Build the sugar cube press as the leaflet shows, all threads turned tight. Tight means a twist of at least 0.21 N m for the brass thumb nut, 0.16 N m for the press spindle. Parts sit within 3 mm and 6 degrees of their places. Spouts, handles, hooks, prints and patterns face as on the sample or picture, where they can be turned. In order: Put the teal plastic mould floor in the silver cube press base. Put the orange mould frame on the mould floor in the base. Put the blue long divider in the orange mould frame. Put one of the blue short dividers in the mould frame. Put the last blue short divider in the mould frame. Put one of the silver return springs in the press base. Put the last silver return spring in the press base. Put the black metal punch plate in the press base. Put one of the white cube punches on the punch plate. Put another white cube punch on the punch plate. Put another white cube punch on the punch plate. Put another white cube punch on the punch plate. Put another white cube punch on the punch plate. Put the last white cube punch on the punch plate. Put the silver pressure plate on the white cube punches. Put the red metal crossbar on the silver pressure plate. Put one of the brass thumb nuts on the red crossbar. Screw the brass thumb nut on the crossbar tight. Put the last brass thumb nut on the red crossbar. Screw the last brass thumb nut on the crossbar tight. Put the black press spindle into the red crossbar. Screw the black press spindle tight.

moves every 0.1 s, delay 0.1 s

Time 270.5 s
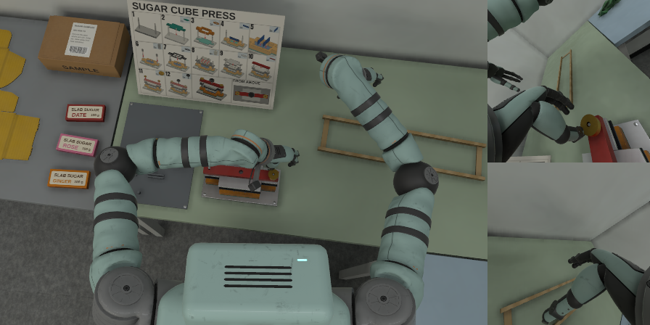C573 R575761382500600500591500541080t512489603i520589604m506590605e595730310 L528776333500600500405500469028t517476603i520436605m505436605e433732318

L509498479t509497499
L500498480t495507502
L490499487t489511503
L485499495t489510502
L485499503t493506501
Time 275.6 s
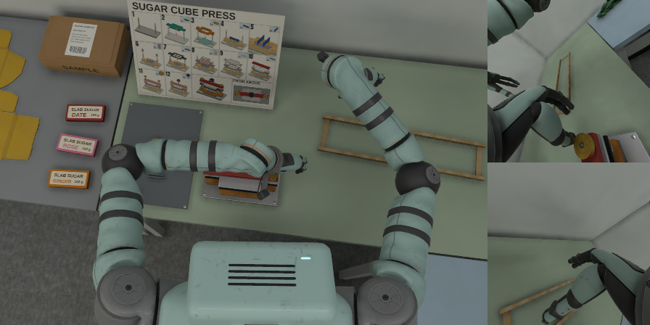C573 R576761382500600500591500541080t512489603i520589604m506590605e595730310 L530776327499600501405500469029t494477600i520436605m505436605e433732318

L485498495t523507504
L485498503t525514505
L489498510t524520505
L495499513t521526505
L502499510t518530504
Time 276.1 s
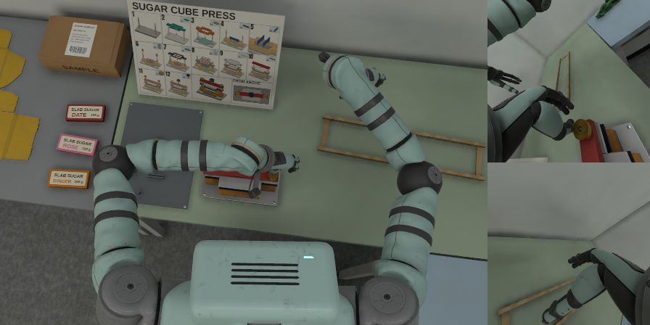C573 R577761381500600500591500541080t512489603i520589604m506590605e596730310 L525776331500600500405500469018t512466600i520436605m505436605e430731317

L508500504t514531503
L511500494t510530502
L511501485t508527500
L507501484t509524499
hold
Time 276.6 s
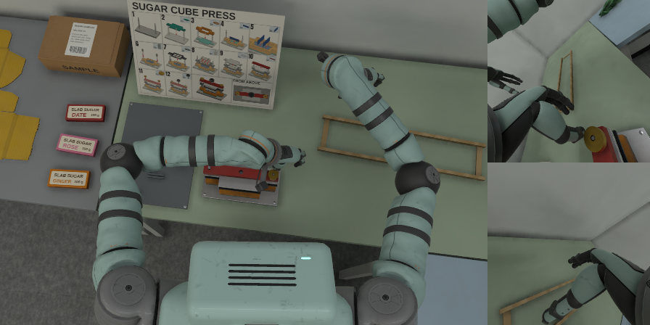C573 R576761382500600500591500541080t512489603i520589604m506590605e595730310 L531775332499600500405499469038t510487604i520436605m505436605e435730319

hold
Lt520517499
Lt521516499
L496501486t523515499
L496501477
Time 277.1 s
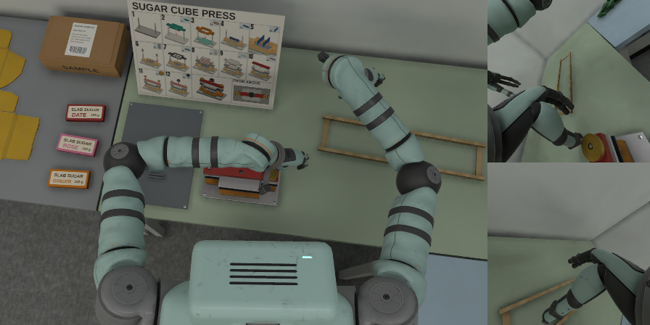C573 R576761382500600500591500541080t512489603i520589604m506590605e596730310 L531775331499600501405499470039t506488604i520436605m505436605e435731318

L492501475t526516499
L487501479t529518500
L483500488t530523501
L481500497t530528501
L482500498499496499500t529534501
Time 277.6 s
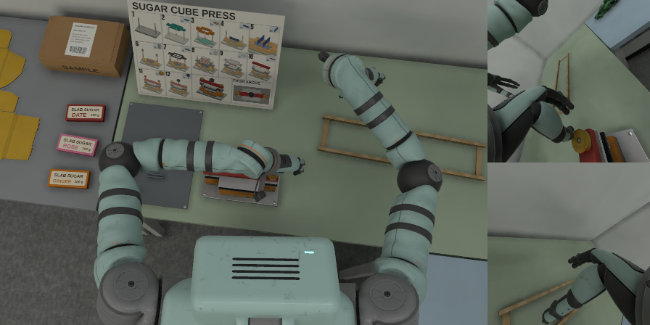C573 R577762382500600500591500541080t512489603i520589604m506590605e596730310 L528776328500600501404500470021t503469600i520436605m505436605e430731317

L485500495499494500500t529540500
L486500491499491500500t526545500
L485500488499489500500
L484500486499490500500t522549500
L485500485499492500500t515540504m500501500
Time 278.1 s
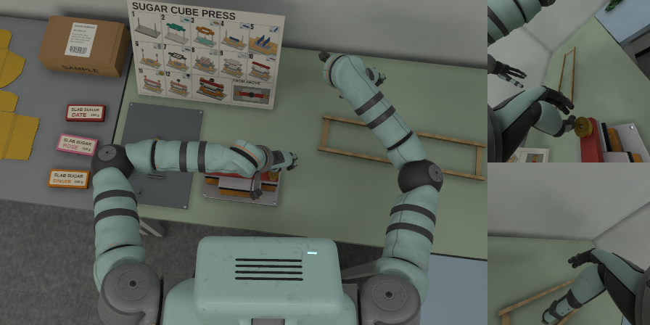C573 R577762383500600499591501541080t512489603i520589604m506590605e596730310 L524776330500600501409500458011t513459599i520436605m505436605e427731316

Lt502522507i500504501m500505500
L489499486499499500500t500519507
L491498487t499517508i500504500m500505500
Lt501518510i500506500m500505500
Lt502519511i500506500m500505500
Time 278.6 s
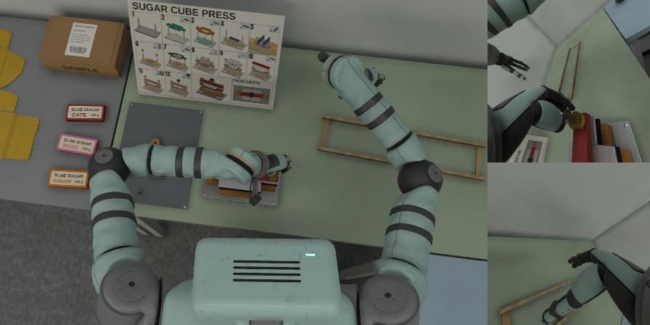C573 R576761382500600500591500541080t512489603i520589604m506590605e596730310 L522777328500600500412500452000t510447594i520440605m505441605e426732315

Lt503518511i500505500m501505500
Lt503517510i500506500m501506500
Li500506500m500507499
Li500506500m500509499
Li500501499m500510498
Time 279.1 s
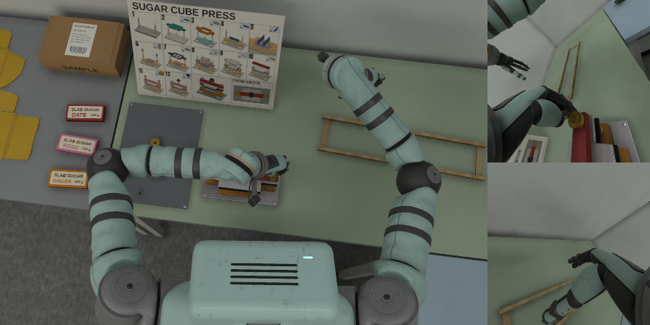C573 R576761382500600500591500541080t512489603i520589604m506590605e595730310 L521776328500600500412500452000t509446597i520447606m506444608e426732316

L496498494m500511498
Lm499512497
Lm499513497
Lt503515507i500502500m499509496
Lt504504503i499508498m499515493
Lt506494496i498513495m498520489
Lt507489492i497515493m498523487
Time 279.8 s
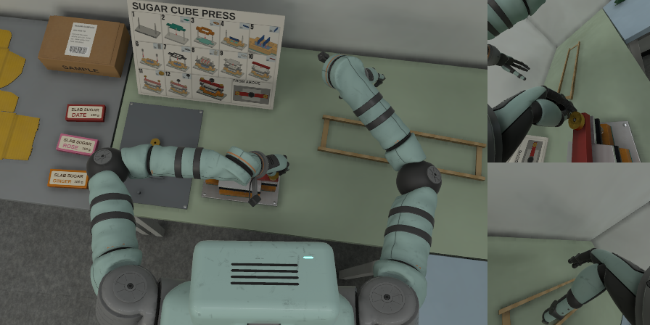C573 R576761382500600500591500541080t512489603i520589604m506590605e595730310 L521776328500600500412500452000t509446597i520448605m505446609e426732316

Lt507490493i497515494
Lt504493495m503516491
hold
Lt502494496
hold
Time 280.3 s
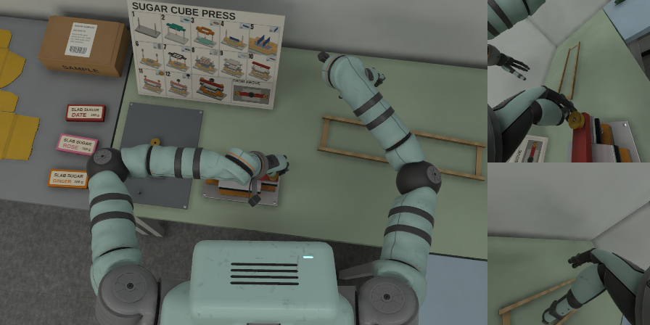C573 R576761382500600500591500541080t512489603i520589604m506590605e595730310 L521776328500600500412500452000t513442594i520449605m503452606e426732316

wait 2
Lt503495496
Lt501502501i498510496m501512494
L496498494500506500500t500509505i499506498m501509496
L496498495500514500500t499515508i500502499m502505498
L496498495499518500500t499517508i500501499m501504498e497499500
L497498495499519500500t499515507
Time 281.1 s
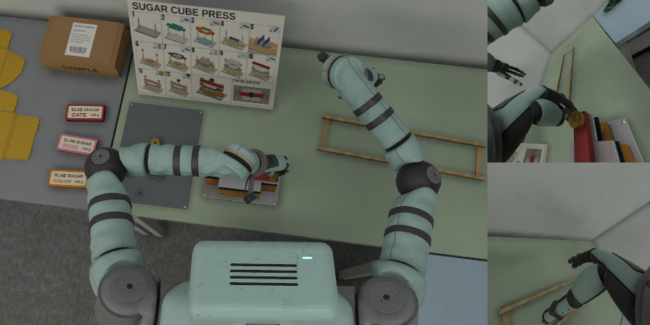C573 R576761382500600500591500541080t512489603i520589604m506590605e595730310 L521776328500600500405500468000t514445596i521446605m504451606e425731316

L498499495500520500500t500504503i498509497m500510495
L498499494500520500500t501495497i497516495m500515492
L497499494500520500500t502491494i496518494m500516491
L497499494499520500500
L496498494499520500500
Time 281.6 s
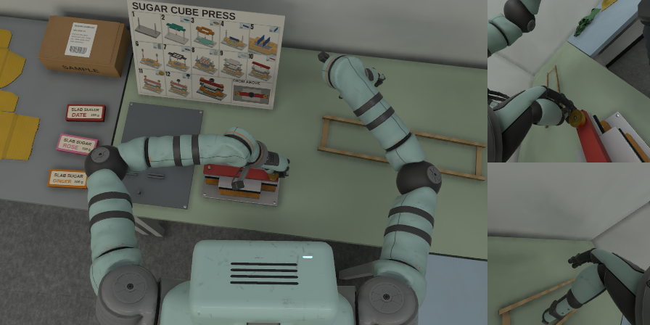C573 R577761382500600500591500541080t512489603i520589604m506590605e596730310 L522776328500600500400500503000t513443595i520447605m504457604e426730317

L495498495500520500500
L495498495500514500500
L495498495500506500500
hold
hold
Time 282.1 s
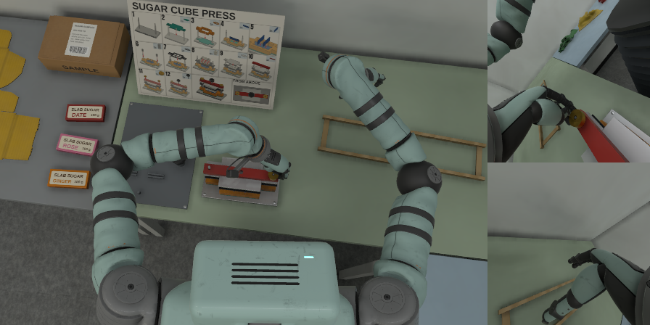C573 R576761382500600500591500541080t512489603i520589604m506590605e595730310 L522776328500600500403500523000t513443595i521446605m504458604e428730317

L498498498500500500500
hold
Li497516493
Lt502494495
hold
L496495497t501500500i498511496m501505497
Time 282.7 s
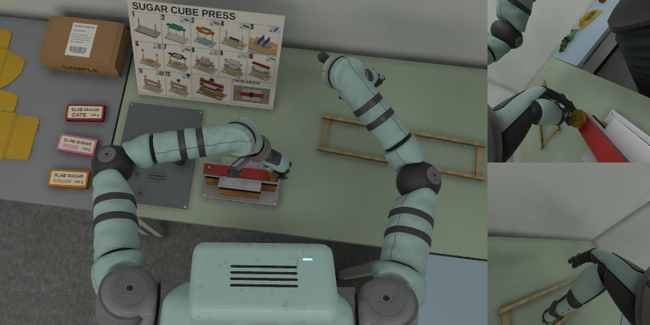C573 R576761382500600500591500541080t512489603i520589604m506590605e595730310 L522777328501600500403501522000t514443595i521448605m504460603e429731317

L495489497t500506504i499507497m501501499
L496486497t499509505i499505498m500500499
Lt497522508i499500499m500492500
Lt497532509i500492501m500486501
Lt497541508i502486501m501481502
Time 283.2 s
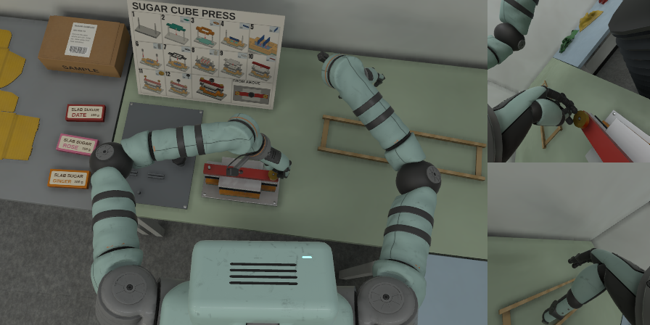C573 R576761381500600500591500541080t512489603i520589604m506590605e595730310 L521773328500600500403500523000t514450598i522448604m504456603e428728318

L500499500t497531504i500488501
Lt499516500i499494500m500489500
Li498498500m500494500
hold
Lt501500500
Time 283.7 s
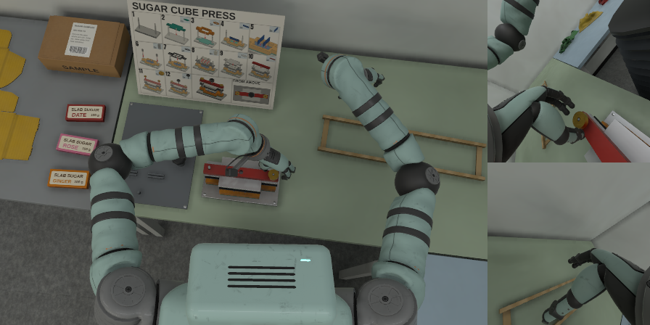C573 R576761382500600500591500541080t512489603i520589604m506590605e595730310 L521773328500600500403500523038t511486604i521435605m505436605e429728318

Li499501500
hold
hold
hold
L499499499500497500500
L499499498500494500500
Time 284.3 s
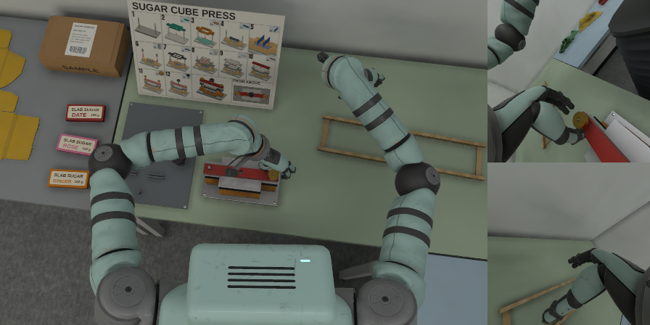C573 R576761382500600500591500541080t512489603i520589604m506590605e595730310 L521773328500600500402500522037t512486604i520436605m505436605e428728318

L499500497500490500500
L498501498501487500500
L498500498500485499500
L498500498500483499500
L498501497500483500500
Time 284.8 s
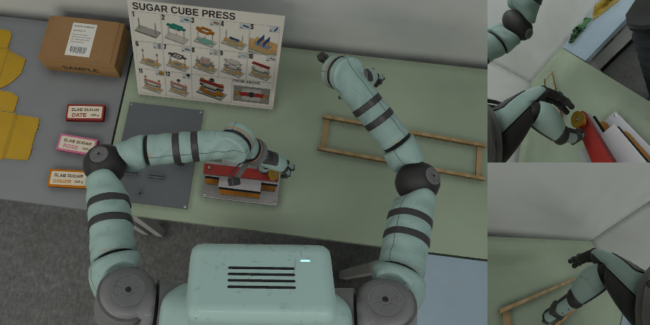C573 R576761381500600500591500541080t512489603i520589604m506590605e595730310 L521774327501600500400501499037t512486604i520436605m505436605e425728317

L499501497500483500500
L499501498500482500500
L498501498500483501500
L498501497500484501500
L499501498501485500500
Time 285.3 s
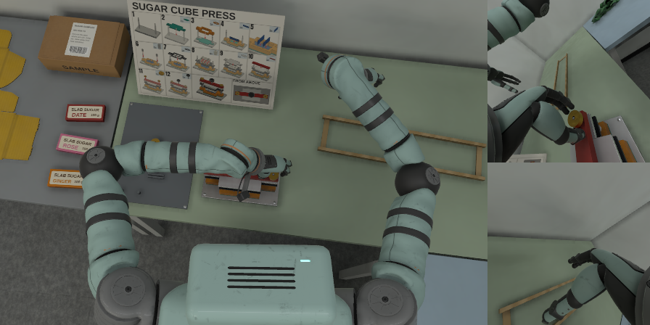C573 R576761381500600500591500541080t512489603i520589604m506590605e595730310 L520775327500600500406500467037t512486605i520436605m505436605e424729316

L499500498500489500500
L499499498500493500500
hold
L500499498500499500500
hold
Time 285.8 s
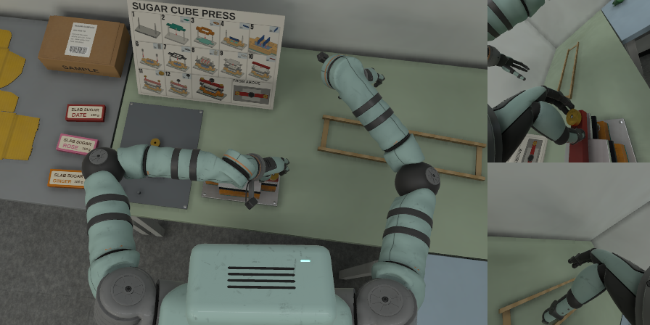C573 R576761382500600500591500541080t512489603i520589604m506590605e595730310 L520776326500600500412500453037t512486605i520436605m505436605e425730316

L499499499t501495500i500505500m500504500
hold
Lt500495500i500505500m500504500
Lt500496500i499500500m500504500
Lt500496500i500499500m500499500
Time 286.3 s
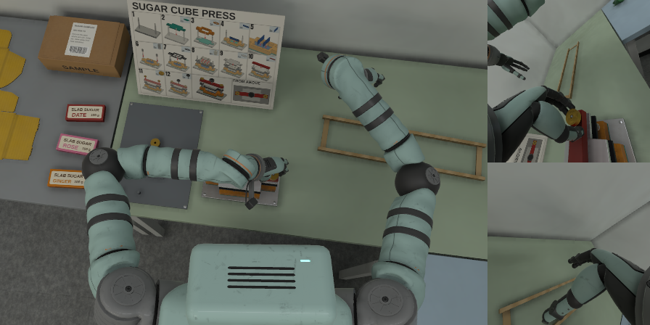C573 R576761382500600500591500541080t512489603i520589604m506590605e595730310 L520776326500600500412500453029t513481605i520439606m505439605e425730316

Lt500496500
Lt500496500
Lt500496500i500501500
Lt500496500i500501500
Lt500496500
Lt500496500
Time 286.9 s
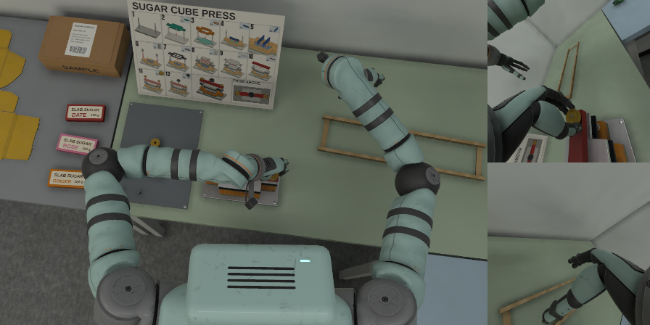C573 R576761381500600500591500541080t512489603i520589604m506590605e595730310 L520776326500600500412500453023t513474605i520438606m505438605e425730316

Lt501490497i499507499m500505499
Lt502479491i499513497m500511497
Lt504471485i498517495m500515495
Li498517495
Lt504471486i498518495m500514495
Lt504472486
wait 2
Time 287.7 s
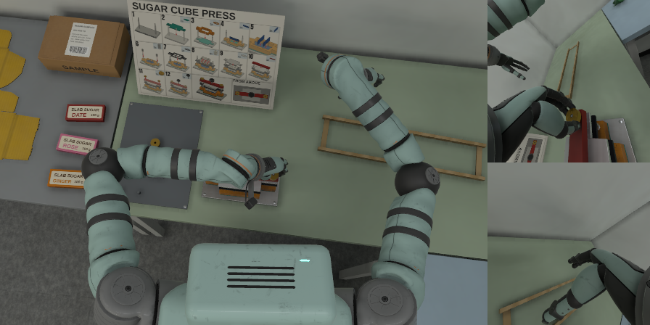C573 R576761382500600500591500541080t512489603i520589604m506590605e595730310 L520776326500600500412500453018t512472604i521441605m505441605e425730316

hold
hold
hold
L500498498500504500500
L500498498500512500500
L500498499500518500500t506471486
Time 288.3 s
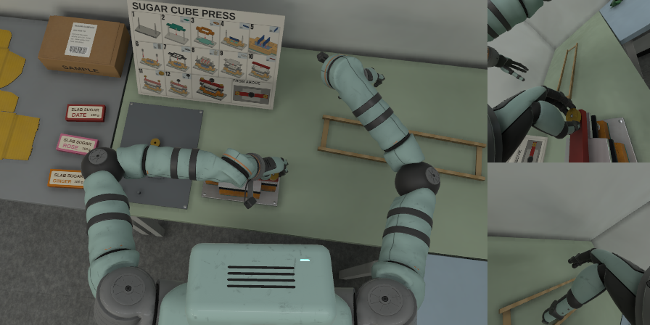C573 R576761382500600500591500541080t512489603i520589604m506590605e595730310 L520776327500600500408500460018t512472604i521441605m505441605e424730316

L500498499500519500500
L501498498500519500500
L501498498500519500500
L501498498500519500500
L501498497500519500500
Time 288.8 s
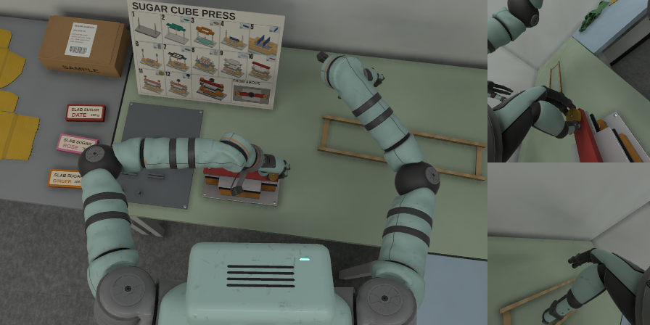C573 R576761382500600500591500541080t512489603i520589604m506590605e595730310 L520776327500600500400500495018t513472604i521441605m505441605e424727317

L501498497500520500500
L501498497500520500500
L500498497500519500500
L500498496500519500500
L500498496500520501500
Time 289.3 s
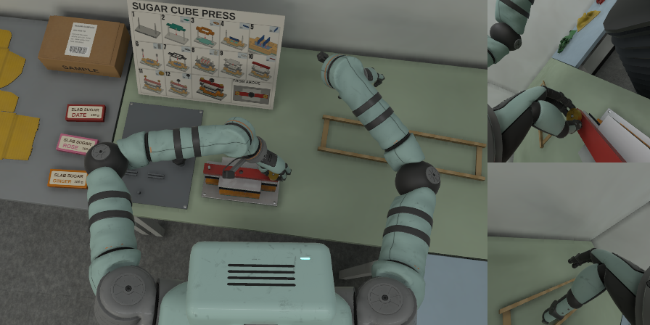C573 R576761382500600500591500541080t512489603i520589604m506590605e595730310 L520776328501600501405500530018t516472604i521440605m505442605e428728318

L500498496500520501500
L500498496500520500500
L500498495500520500500t500470485m500510496
L499498495500520500500
L499498496500520500500t497470485
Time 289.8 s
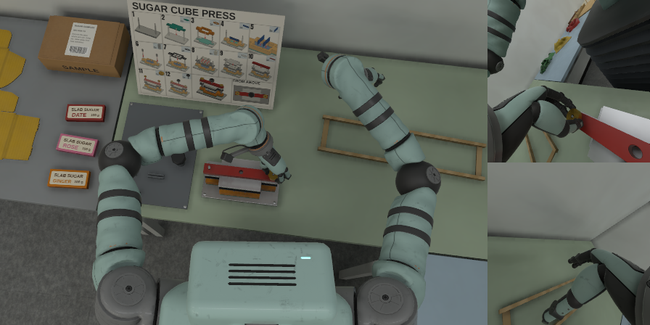C573 R576761382500600500591500541080t512489603i520589604m506590605e596730310 L520776328501600501422500562017t518472604i521442605m503444604e435728319

L500498496500515501500
L499498495500508501500
L499498495500503500500t496471486
hold
hold
Lt495471485
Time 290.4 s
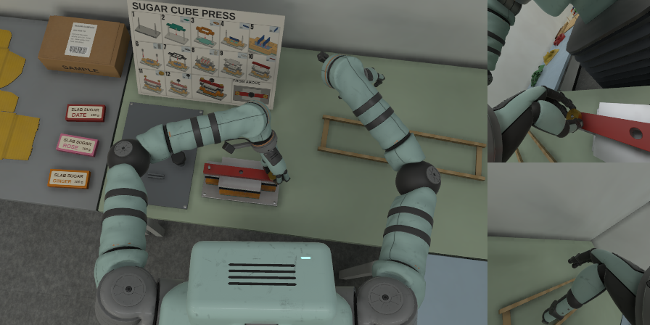C573 R576761382500600500591500541080t512489603i520589604m506590605e596730310 L520776328500600501431500572016t518472604i521442605m503444604e439728320

hold
Lt494471485
hold
L499498498500500500500
Lt493471486m502509496
hold
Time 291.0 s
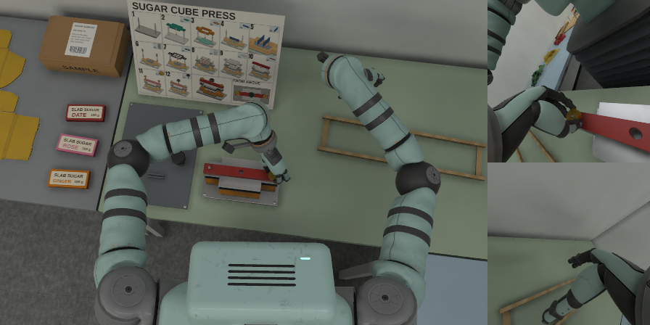C573 R576761382500600500591500541080t512489603i520589604m506590605e595730310 L520776328500600501430500572016t517472604i522442605m503444604e438728320

hold
L499499499500500500500
hold
hold
hold
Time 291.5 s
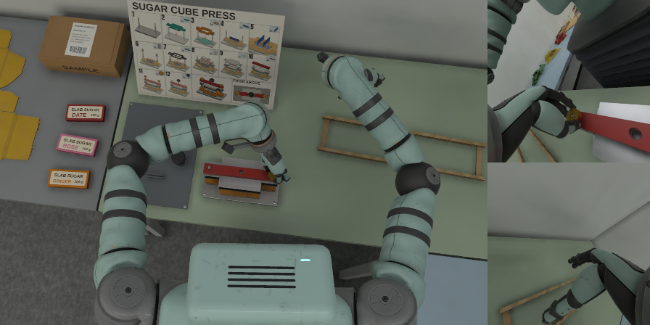C573 R576761381500600500591500541080t512489603i520589604m506590605e595730310 L520776328501600500430500571017t515472604i522441605m504443604e438729320

L499499499500500500500
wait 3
Lt498477490i497514496m501509497
Lt498491497i498505499m501503499
Lt500501500i500499500m500499500
Li500499500m500499500
Lt499502500i500499500m500498500
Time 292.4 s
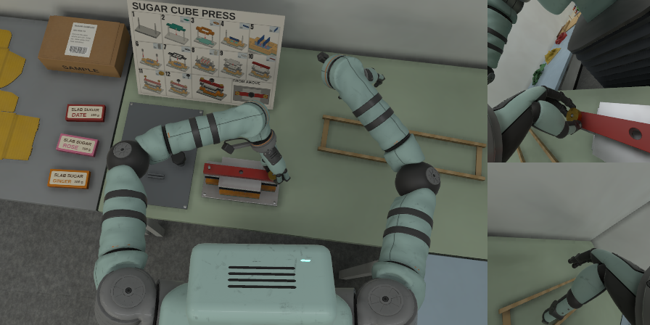C573 R576761382500600500591500541080t512489603i520589604m506590605e595730310 L520776328501600500429500571022t515474604i522438606m504441605e438729320

Lt499502500i500499500m500498500
Lt499506500i500496500m500495500
Lt499511500i499493499m501491500
Lt499510500i498496499m502491500
L500498499t499506500i498500500m502496500
Li499503500m501502500
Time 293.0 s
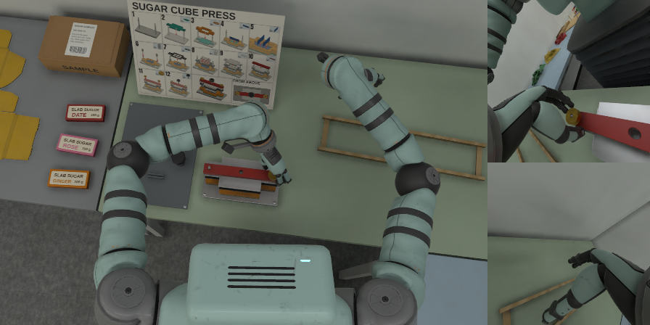C573 R576761382500600500591500541080t512489603i520589604m506590605e595730310 L520776328501600500430500571040t513484604i521433605m505431605e438729320

Lm500504500
hold
hold
L499498497500498500500
L499498495500496500500
L499498496500492500500
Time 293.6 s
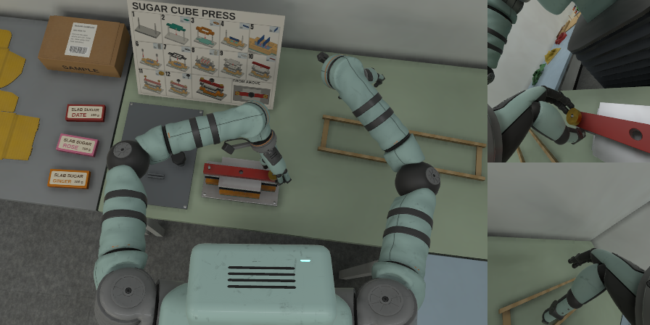C573 R576761382500600500591500541080t512489603i520589604m506590605e595730310 L520776328501600500428500570037t513485604i520436605m505435605e437729320

L500499497500487500500
L499499498500483500500
L499498499500482500500
L499498499500482500500
L499499499500482500500
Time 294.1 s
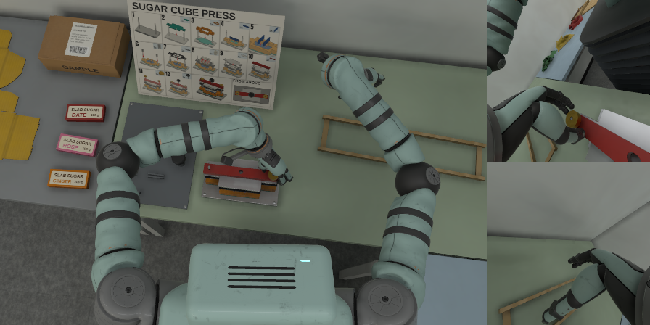C573 R576761381500600500591500541080t512489603i520589604m506590605e595730310 L520776327500600500412500547037t513485604i520436605m505435605e431728318

L499499499500482500500
L499498498500483499500
L500498498500483499500
L500499499500482500500
L499499499500482500500
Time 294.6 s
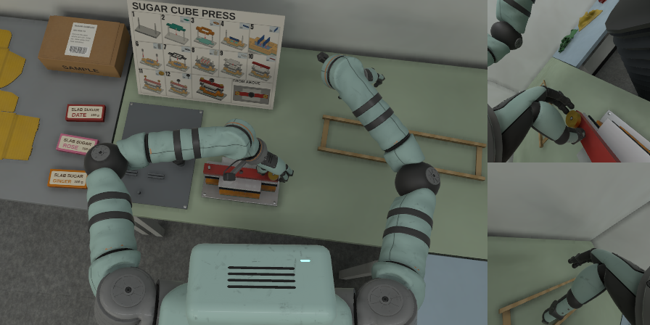C573 R576761381500600500591500541080t512489603i520589604m506590605e595730310 L520776327500600500401500515037t513485604i520436605m505435605e426726317

L499498498500482500500
L499498498500482500500
L499499499500482500500
L500499499500482500500
L500499498500482500500
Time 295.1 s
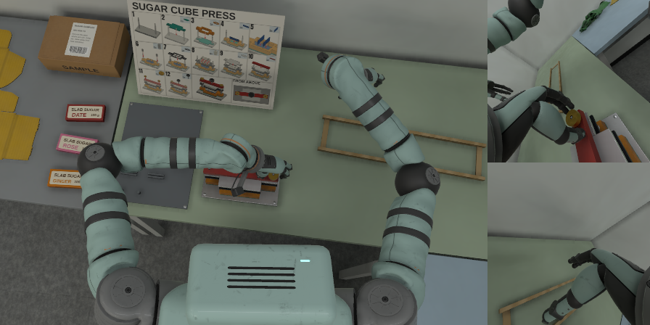C573 R576761381500600500591500541080t512489603i520589604m506590605e595730310 L520776327500600500402500480037t513485604i520436605m505435605e424726317

L500499498500483500500
L500498499500485500500
L500498499501488500500
L499499498501492500500
L499499498500496500500
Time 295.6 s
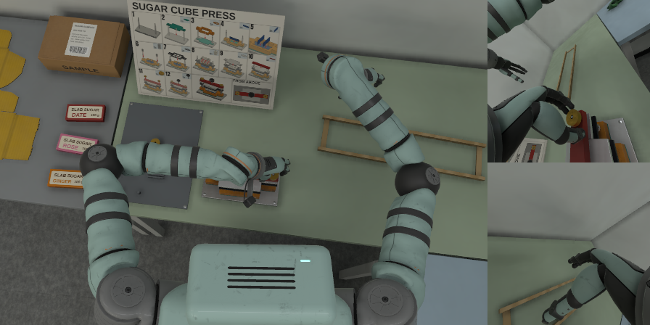C573 R576761382500600500591500541080t512489603i520589604m506590605e595730310 L520776326500600501411500454037t513485604i520436605m505435605e425727317

hold
hold
Lt499498500i500502500m500502500
Lt499496500i500504500m500504500
Lt500496500i500504500
Lt500496500i500504500m500504500
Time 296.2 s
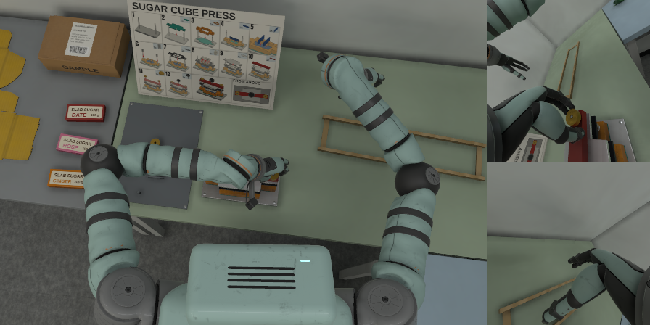C573 R576761382500600500591500541080t512489603i520589604m506590605e595730310 L520776326500600500412500452031t513482604i520439605m505438605e425727317

Lt500496500i500504500m500504500
Lt500496500i500499500m500499500
Lt500496500
Lt500496500
Lt500496500
Lt500496500
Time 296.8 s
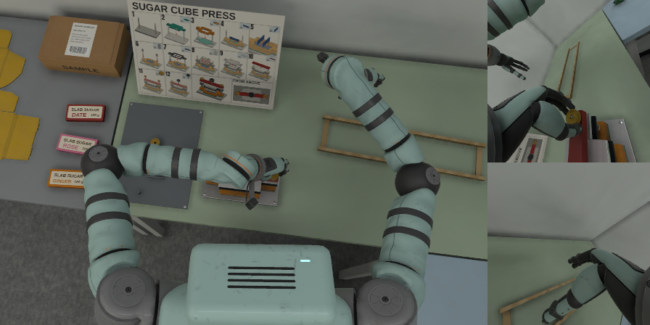C573 R576761381500600500591500541080t512489603i520589604m506590605e595730310 L520776326500600500412500452024t513475605i520438605m505438605e425727317

Lt500496500
Lt500496499i499502500m500502500
Lt501484494i499508498m500507498
Lt503474488i498514497m500513496
Lt503471486i498515496m500514495
Li498515496m499514495
hold
hold
L500498500
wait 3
L500498500500502500500
L500498500500508500500
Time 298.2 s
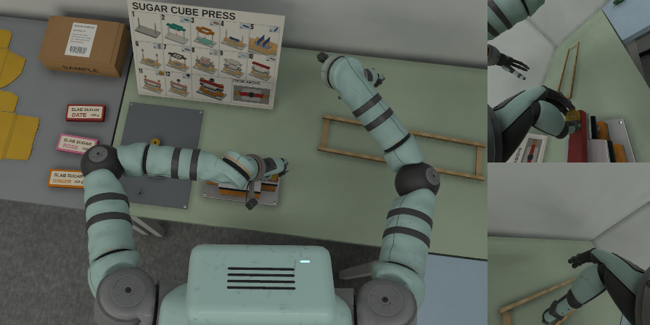C573 R576761381500600500591500541080t512489603i520589604m506590605e595730310 L520776326500600500412500453019t514472604i520441605m504440604e425727317

L500498500500515500500
L500498500500519500500
L500498500500520500500t499472487
L501498499500519500500
L501498498500519500500t498472487i499516496m501511496
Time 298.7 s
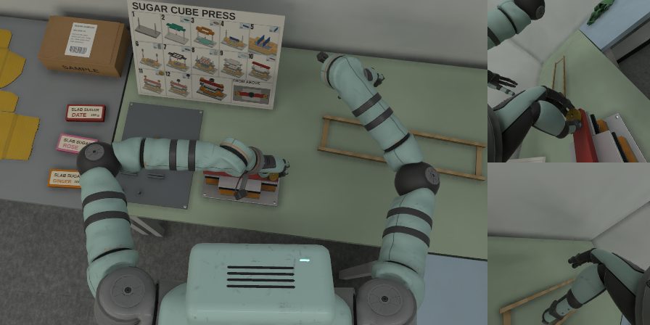C573 R576761382500600500591500541080t512489603i520589604m506590605e595730310 L520776327500600500401500484018t516472604i519440605m504443604e424724317

L501498497500520500500
L501498497500520500500
L501498496500520500500t497473486i499517495m501509496
L501498496500520500500
L501498495500520500500
